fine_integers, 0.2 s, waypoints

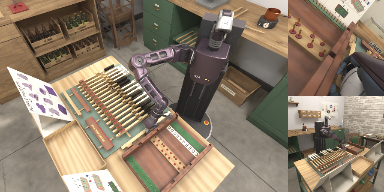R 502 -166 8, 0 7 -100, 91 -42 -3, 12, tips 14 20 91, 15 54 92, 5 37 61, -8 34 54, -18 33 49. Base. Camera 967 8 967, -56 -27 -78, -44 90 0
50202,-16622,759,-25947,-16595,-633,1242,1444,2048,9103,1474,5447,9203,507,3655,6083,-800,3401,5426,-1814,3268,4941,0,0,0

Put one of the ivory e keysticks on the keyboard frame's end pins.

50035,-17040,2315,-25942,-16597,-640,1132,1434,2101,9072,1511,5277,9190,505,3654,6073,-802,3403,5411,-1723,3246,5011,-3,0,0
